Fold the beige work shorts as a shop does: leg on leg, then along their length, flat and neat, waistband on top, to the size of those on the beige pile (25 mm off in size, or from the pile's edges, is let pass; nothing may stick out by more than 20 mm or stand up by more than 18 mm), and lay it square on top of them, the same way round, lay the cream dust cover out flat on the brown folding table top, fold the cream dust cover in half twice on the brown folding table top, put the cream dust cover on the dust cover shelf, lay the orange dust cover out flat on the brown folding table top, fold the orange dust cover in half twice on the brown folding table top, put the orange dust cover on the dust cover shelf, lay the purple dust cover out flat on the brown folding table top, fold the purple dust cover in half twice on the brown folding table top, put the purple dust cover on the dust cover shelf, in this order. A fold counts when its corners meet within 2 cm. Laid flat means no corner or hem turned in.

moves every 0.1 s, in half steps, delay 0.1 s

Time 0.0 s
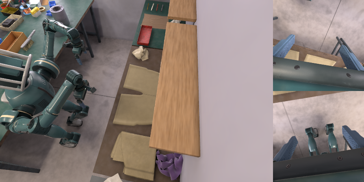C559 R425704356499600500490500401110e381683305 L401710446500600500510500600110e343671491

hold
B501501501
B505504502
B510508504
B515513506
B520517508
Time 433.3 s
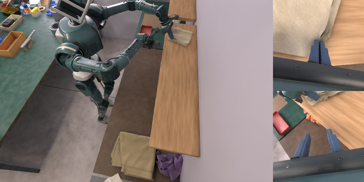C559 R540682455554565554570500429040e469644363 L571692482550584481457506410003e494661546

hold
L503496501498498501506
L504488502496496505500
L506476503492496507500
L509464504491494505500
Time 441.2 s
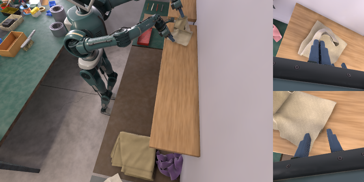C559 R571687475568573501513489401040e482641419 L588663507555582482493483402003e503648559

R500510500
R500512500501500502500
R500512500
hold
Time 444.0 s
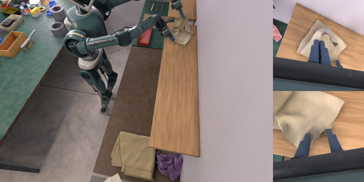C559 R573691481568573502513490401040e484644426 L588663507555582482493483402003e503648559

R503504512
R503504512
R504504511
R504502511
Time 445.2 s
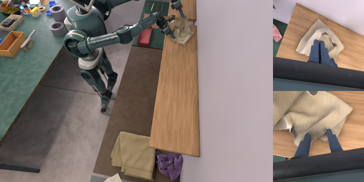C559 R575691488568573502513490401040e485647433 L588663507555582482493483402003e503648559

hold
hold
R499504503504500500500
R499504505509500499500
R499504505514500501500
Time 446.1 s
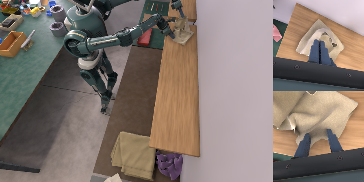C559 R574691489567573514513507401040e485648427 L588663507555582482493483402003e503648559

R500500500507498500500
R500502500505500501500
hold
hold
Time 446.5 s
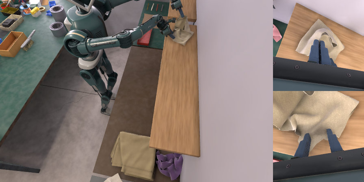C559 R574691489567573516513510401040e485648426 L588663507555582482493483402003e503648559

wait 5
R500504500
hold
hold
R498504501
R496504500
R492504502
R492504502
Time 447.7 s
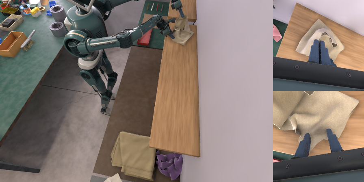C559 R573691489567573516513511401040e485648425 L588663507555582482493483402003e503648559

R492504502
R492504502
R491504501
R491504501
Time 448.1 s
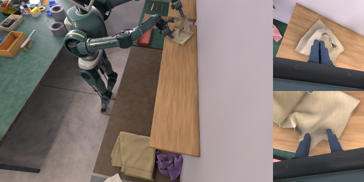C559 R571691490567573516513510401040e485647424 L588663507555582482493483402003e503648559

R492502502
R492502502
R492504502
R492502502
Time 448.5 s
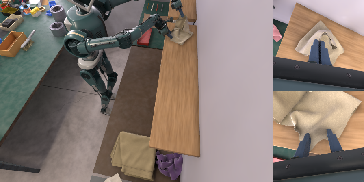C559 R570691490567573516513510401040e485647423 L588663507555582482493483402003e503648559

R489502502
R491502501
R492502502
R492504502
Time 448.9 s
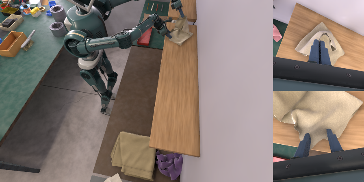C559 R567691491567573516513511401040e484646422 L588663507555582482493483402003e503648559

R492504502
R492502502
R492502502
R492504502
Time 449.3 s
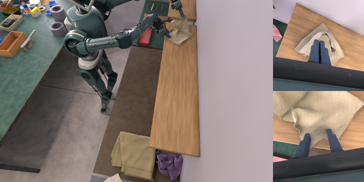C559 R566691491567573516513510401040e484646422 L588663507555582482493483402003e503648559

R491504501
R489502502
R492504502
R492504502
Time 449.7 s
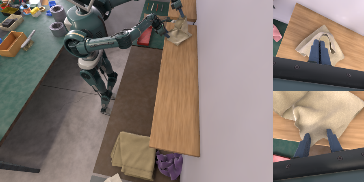C559 R564691491567573516513510401040e484645421 L588663507555582482493483402003e503648559

R494502501
hold
hold
R502492499500500500503
R501480497500498500503
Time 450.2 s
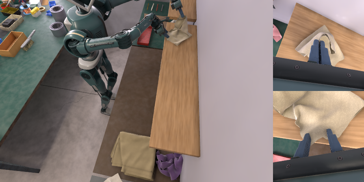C559 R563691491566573516513510401040e484645421 L588663507555582482493483402003e503648559

R505470493500494500503
R508468486497488499495
R516474477496480498500
R523482468496474498500
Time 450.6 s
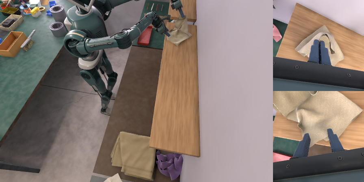C559 R564684489566573520519509402038e483644417 L588663507555582482493483402003e503648559

R526490464497474499500
R526492462497476499500
R527496463496476498500
R528498465496474498500
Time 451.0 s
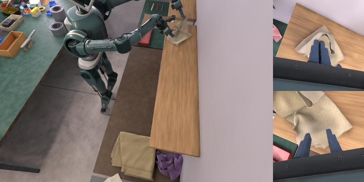C559 R570682482562573530538507408038e483648411 L588663507555582482493483402003e503648559

R531500466497472499500
R532502468497472499500
R530504471497472499500
R526506473498472501500
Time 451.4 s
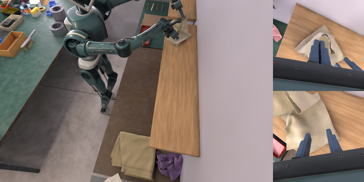C559 R577682474555573541556505417038e484654412 L588663507555582482493483402003e503648559

R519514480498478501500
R510520490497486499500
R505520497
R502516499500498500500
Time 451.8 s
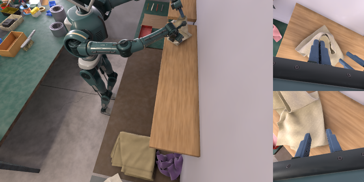C559 R581685471548574547567504426038e486657416 L588663507555582482493483402003e503648559

R500510500
hold
hold
hold
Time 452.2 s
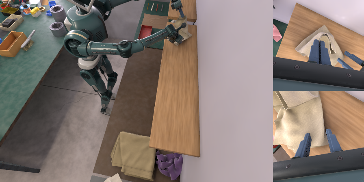C559 R581687471548574548567504426038e486658416 L588663507555582482493483402003e503648559

R502502499
R502506499499500498500
R500512500
R502514499
R502512499
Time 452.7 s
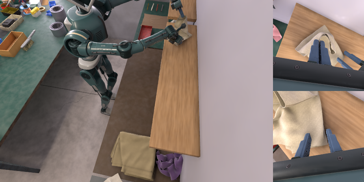C559 R581689471548574547567503426038e486659416 L588663507555582482493483402003e503648559

R500506500
hold
R500500500
hold
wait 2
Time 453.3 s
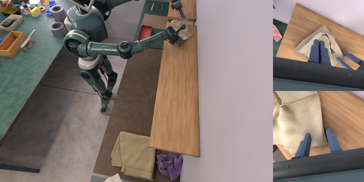C559 R581690471548574548568503426038e486660416 L588663507555582482493483402003e503648559

hold
R500502500
R500506500
R500508500
R500506500
R500506500
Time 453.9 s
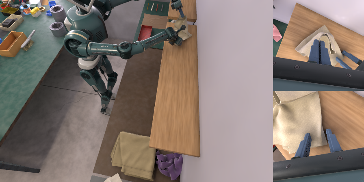C559 R581691471548574548568503426038e486660415 L588663507555582482493483402003e503648559

R500506500
hold
hold
hold
R500506500498500501495
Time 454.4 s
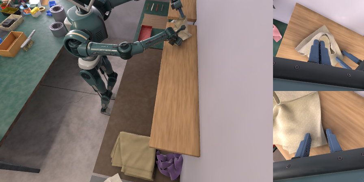C559 R581691471548573548567503426038e486661415 L588663507555582482493483402003e503648559

R498506501
hold
R498506501500500500495
hold
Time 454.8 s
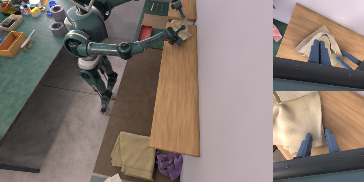C559 R580691471548573548568503426028e486661415 L588663507555582482493483402003e503648559

R500508500498500501495
R499508503498500501500
R498508501498500501495
hold
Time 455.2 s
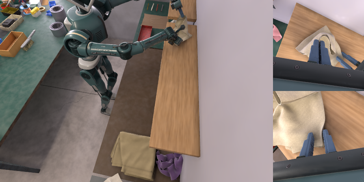C559 R580691472548573548568503426019e486661414 L588663507555582482493483402003e503648559

R500508500498500501495
hold
R500508500498500501496
hold
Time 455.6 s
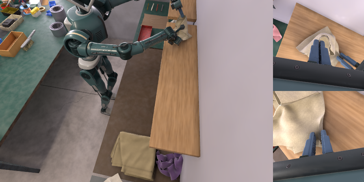C559 R580691472548573548568503427012e485661414 L588663507555582482493483402003e503648559

R500508500500500500497
R498508501
R498508501498502501497
R499508503
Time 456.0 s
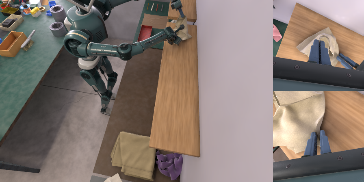C559 R579691472549573548567503426005e485661413 L588663507555582482493483402003e503648559

R499508503498500501497
hold
hold
R499508503
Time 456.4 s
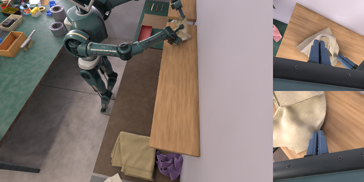C559 R579691472549573547567503426002e485660413 L588663507555582482493483402003e503648559

R498508504
R498508504499500503505
hold
R498508504
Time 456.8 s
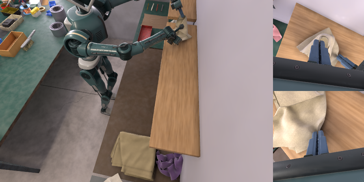C559 R579691473549573547567503426002e485660413 L588663507555582482493483402003e503648559

hold
R498508504
R498508504
R498508504
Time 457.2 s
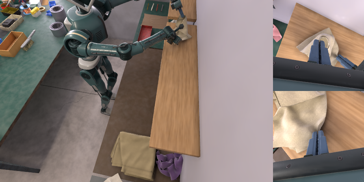C559 R579691473549573547567503426002e485660413 L588663507555582482493483402003e503648559

hold
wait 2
R500496500500500500500
R498488501502500499500
R499474503503502498500
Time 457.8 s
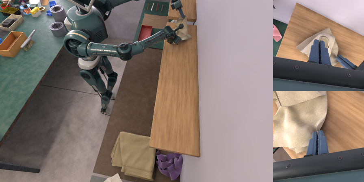C559 R578690473549573548567503426002e485660413 L588663507555582482493483402003e503648559

R499460503503502498500
R499456503502504496500
R502458503504506495500
R503458505504506495500
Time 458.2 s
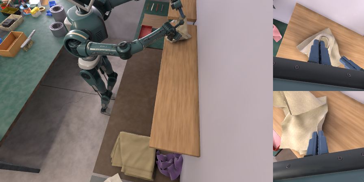C559 R578681474552570548565504424002e485657412 L588663507555582482493483402003e503648559

R503458505503506498500
R501462506502506499500
R501466506501504497500
R501476506501502497500
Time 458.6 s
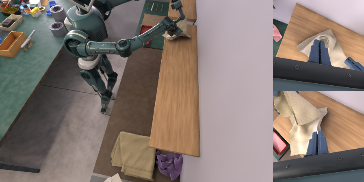C559 R579673475555569547562504422002e484653413 L588663507555582482493483402003e503648559

R502484503502502499500
R500492500502502499500
R500496500
hold
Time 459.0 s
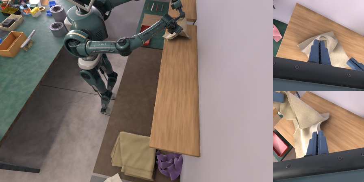C559 R579671476557568547561504421002e484652413 L588663507555582482493483402003e503648559

hold
hold
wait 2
L500498500500500500540
L499498503500500500540
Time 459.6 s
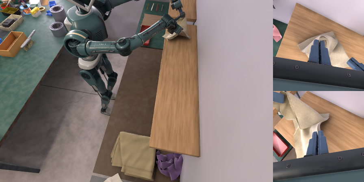C559 R579671476557568547561504421002e484652413 L588663507555582482493483402007e503648559

L499496505502500499540
L499494505502500499534
L500494504
hold
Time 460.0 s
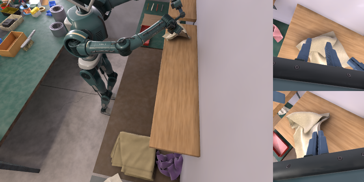C559 R579671476557568547561504421002e484652413 L588662508555582482493483402043e503647559

hold
hold
R493486495498498501500 L500492507500496500500
R482470492497496502500e494476490 L497486515500494500500
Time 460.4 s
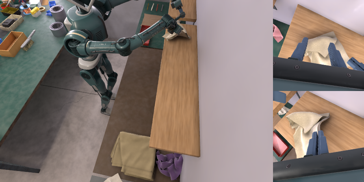C559 R578670475556568547561504421002e484651413 L588661509555582483494483402050e503647559

R468454489495492503500e491466484 L490480527503490501500
R457446486493490504500 L483478535503488501500
R445448481491490505500 L475482537503486501500
R439458482491488505500 L468488537503484501500
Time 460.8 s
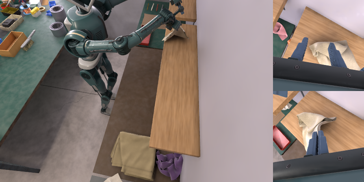C559 R570659472552572547566501425002e481644408 L585657516556582489502485401050e501645564

R437474483491486505500 L463494533498482501500
R440488484491486508500 L459500526490480503500
R440496484491486508500 L450504525485478506500
R439500487492486507500e481492463 L440506523483478507500
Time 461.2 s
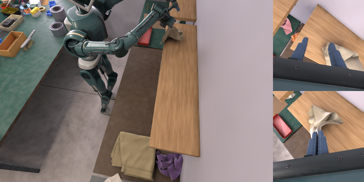C559 R556655468544577547573500432002e478642399 L575657522556583493518479404050e498646573

R440500488494486506500e480492465 L431508521482478508500
R440500488494486506500e482494469 L425512518482478508500
R442502487492486507500 L425514518482478508500
R443500489492488507500 L427516517482478508500
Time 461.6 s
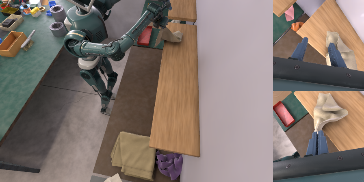C559 R543655465536581547580499440002e473641392 L559659526553584490534468412050e492649585

R441500490492488507500 L427518514482478508500e469510546
R443500489494486506500 L431522512482478508500
R450500490494486506500 L443522510482480513500
R459502494494488506500 L457522506482484517500
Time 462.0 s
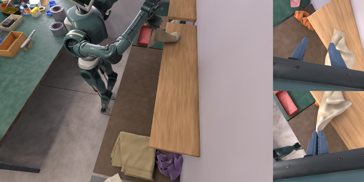C559 R531655463528584546585500448002e470640387 L545663528550585487550459424050e486652593

R469504495495490503500 L470522504485488522500
R475506496497492502500 L474526503486490527500
R475508496497494502500 L477530500484490528500
R475508496497494502500 L478532499485492525500
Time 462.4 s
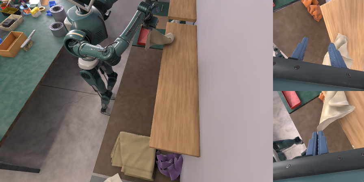C559 R525657462524586544588499453002e469641384 L539669529536591480564461434050e484655596

R475510496497492502500 L478536499485492525500
R475512496497492502500e490502487 L478540501486492527500
R475514496497492502500e491502489 L479542500486492527500
R476514498498492501500e491504489 L479544500485492525500
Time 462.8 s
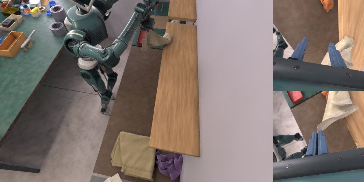C559 R519659461521588543591499458002e467642382 L534677529519594471575467442050e482659598

R477516497498492501500 L481546499483492526500
R479516496497494502500 L480548498484492528500
R479516496497494502500 L482548497486490527500
R479516496497492502500 L483550498486490527500
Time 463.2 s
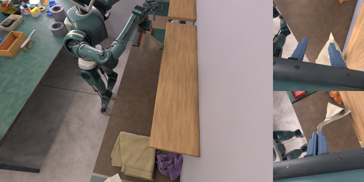C559 R514663460518589543593499463002e465643379 L530687528503592460584476452050e479664601

R482514497497492502500 L483548498485492525500e485514513
R483514498497492502500 L484548500485492525500
R485514497497494502500 L484546500485492525500
R487514498498494501500 L485546497485492525500
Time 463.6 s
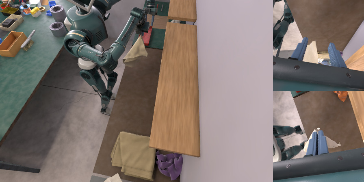C559 R511666459514590541595500468002e465644378 L526698528489585449591488460050e476668603

R489512497498492501500 L486542496485492525500
R491512496497492502500 L486542496485492525500
R493512495497494502500 L484552496483492519500
R494514497497494502500 L484562493484490512500
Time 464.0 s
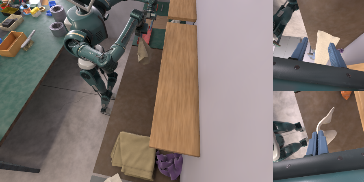C559 R509668459511591540596500473002e465646377 L523708527478575438594499466050e474672604

R491516496 L481568488483490507500
R491516496497496499500 L480570481482492506500
R494514494497494499500 L483570478481492504500
R495514496497494502500 L485570474481490504500e493522500
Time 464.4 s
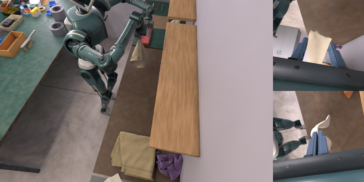C559 R507672458510592539597499477002e464647376 L519723523480565427596499472050e469678606

R494514497497496502500 L486568471482490506500e496522498
R495514499497496499500 L486566469484490505500
R498510497497496499500 L487558470484492505500
R499508498498496501500 L491548473486494504500
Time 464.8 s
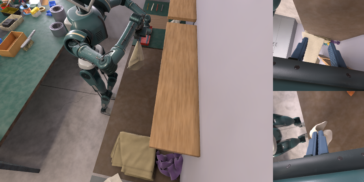C559 R506675457508593537598499480002e464648376 L516737516483555418598500479050e469684605

R500506500 L494538478490494503500
R500504500 L496526486494496501500
L499514494
L499504498
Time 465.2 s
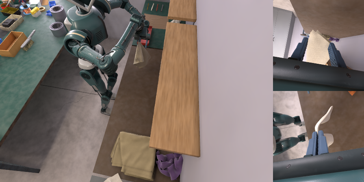C559 R506676457507593537598500481002e464649376 L516743513485550415598500482050e469688603

hold
hold
hold
hold
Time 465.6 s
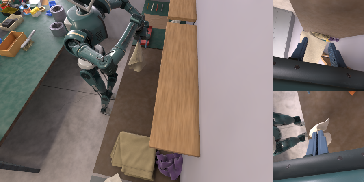C559 R506676457507593537598500481002e464649376 L516743513485550415598500482050e469688603

hold
hold
hold
hold
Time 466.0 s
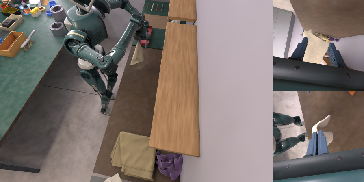C559 R506675457507593537598500481002e464649376 L516743513485550415598500482050e469688603

hold
hold
hold
hold
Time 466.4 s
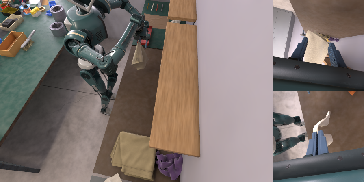C559 R506675457507593537598500481002e464649376 L516743513485550415598500482050e469688603

hold
hold
hold
hold
